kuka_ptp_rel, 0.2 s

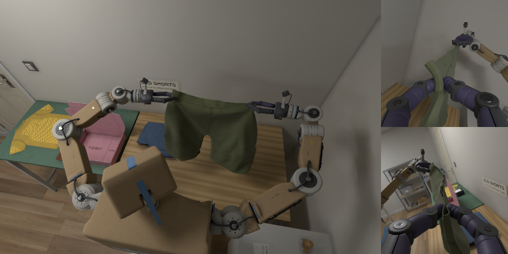R joints 119 60 -110 60 18 82 -128, 480 -317 1454, 18 98 -9, 91 -20 -38, 0, tips 0 -6 147, 0 7 148. L joints 115 39 -95 89 -6 34 -139, 480 26 1456, 16 -98 -10, -91 -19 38, 0, tips 0 4 147, 0 -11 147. Torso joints 615. Base. Camera -172 -202 2144, 58 14 -80, 18 -98 -5

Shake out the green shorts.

R: PTP_REL {A1 8.48, A2 9.89, A3 -15.81, A4 17.23, A5 0.83, A6 -6.76, A7 -7.47}
L: PTP_REL {A1 -3.73, A2 6.37, A3 -2.98, A4 15.04, A5 3.05, A6 -9.25, A7 -4.07}
SET_base({forward -0.3, left 0.0, turn_left 0.00})
